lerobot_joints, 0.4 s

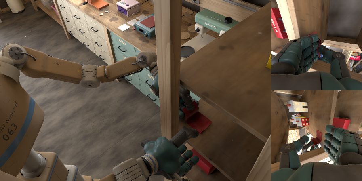R joints 48 14 81 49 -68 154, 772 -52 1311, 64 64 -43, -30 -30 -90, 57, tips 0 -43 181, 43 40 183, 14 40 183, -14 40 183, -43 40 183. L joints 44 24 77 -117 64 -36, 777 146 1273, 64 -65 -41, 30 -29 91, 0, tips 0 17 181, 43 -5 184, 14 -5 184, -14 -5 184, -43 -5 184. Torso joints 717. Camera 722 -489 2055, -15 67 -73, 99 11 -11
{"right_j1.pos": 48.2, "right_j2.pos": 13.6, "right_j3.pos": 81.1, "right_j4.pos": 48.5, "right_j5.pos": -68.5, "right_j6.pos": 153.8, "right_grip.pos": 37, "right_thumb_x.pos": 0.0, "right_thumb_y.pos": -43.1, "right_thumb_z.pos": 180.9, "right_index_x.pos": 42.7, "right_index_y.pos": 40.1, "right_index_z.pos": 183.5, "right_middle_x.pos": 14.2, "right_middle_y.pos": 40.1, "right_middle_z.pos": 183.5, "right_ring_x.pos": -14.2, "right_ring_y.pos": 40.1, "right_ring_z.pos": 183.5, "right_little_x.pos": -42.7, "right_little_y.pos": 40.1, "right_little_z.pos": 183.5, "left_j1.pos": 43.5, "left_j2.pos": 23.5, "left_j3.pos": 76.6, "left_j4.pos": -117.2, "left_j5.pos": 64.2, "left_j6.pos": -35.9, "left_grip.pos": 0, "left_thumb_x.pos": 0.0, "left_thumb_y.pos": 17.4, "left_thumb_z.pos": 180.8, "left_index_x.pos": 42.7, "left_index_y.pos": -5.2, "left_index_z.pos": 184.1, "left_middle_x.pos": 14.2, "left_middle_y.pos": -5.3, "left_middle_z.pos": 184.1, "left_ring_x.pos": -14.2, "left_ring_y.pos": -5.2, "left_ring_z.pos": 184.1, "left_little_x.pos": -42.7, "left_little_y.pos": -5.2, "left_little_z.pos": 184.1, "t1.pos": 717.2}

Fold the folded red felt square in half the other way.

{"right_j1.pos": 48.2, "right_j2.pos": 13.6, "right_j3.pos": 81.2, "right_j4.pos": 48.6, "right_j5.pos": -68.5, "right_j6.pos": 153.8, "right_grip.pos": 37, "right_thumb_x.pos": 0.0, "right_thumb_y.pos": -43.3, "right_thumb_z.pos": 180.8, "right_index_x.pos": 42.7, "right_index_y.pos": 39.2, "right_index_z.pos": 183.3, "right_middle_x.pos": 14.2, "right_middle_y.pos": 41.2, "right_middle_z.pos": 183.3, "right_ring_x.pos": -14.2, "right_ring_y.pos": 39.2, "right_ring_z.pos": 183.3, "right_little_x.pos": -42.7, "right_little_y.pos": 39.7, "right_little_z.pos": 183.3, "left_j1.pos": 49.7, "left_j2.pos": 20.4, "left_j3.pos": 70.1, "left_j4.pos": -123.9, "left_j5.pos": 67.7, "left_j6.pos": -34.4, "left_grip.pos": 0, "left_thumb_x.pos": 0.0, "left_thumb_y.pos": 7.3, "left_thumb_z.pos": 176.9, "left_index_x.pos": 42.7, "left_index_y.pos": -0.3, "left_index_z.pos": 182.2, "left_middle_x.pos": 14.2, "left_middle_y.pos": -1.2, "left_middle_z.pos": 182.1, "left_ring_x.pos": -14.2, "left_ring_y.pos": -1.2, "left_ring_z.pos": 182.1, "left_little_x.pos": -42.7, "left_little_y.pos": -1.2, "left_little_z.pos": 182.1, "t1.pos": 717.2}
